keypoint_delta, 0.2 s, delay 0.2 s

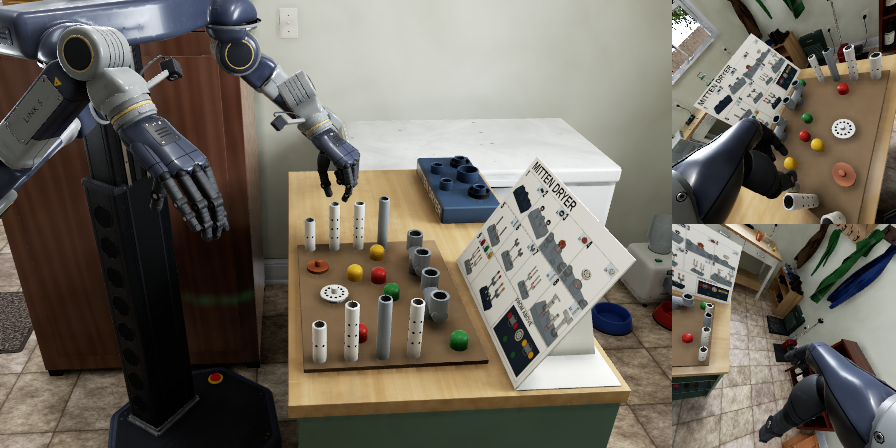R -201 386 732, 0 100 0, 86 0 -52, 96, tips 15 -12 123, 21 106 124, 4 106 125, -13 107 122, -28 104 102. L 7 572 1183, 0 100 0, -84 0 55, 14, tips 15 -27 124, 15 -67 125, 6 -44 74, -10 -40 66, -21 -39 60. Base. Camera 756, 0 48 88, 100 -1 0

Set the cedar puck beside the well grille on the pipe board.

R500500499499500501499500501 L459565470498499505504499498t500500500i499500500m500500500r500500500l500500500 B500500500
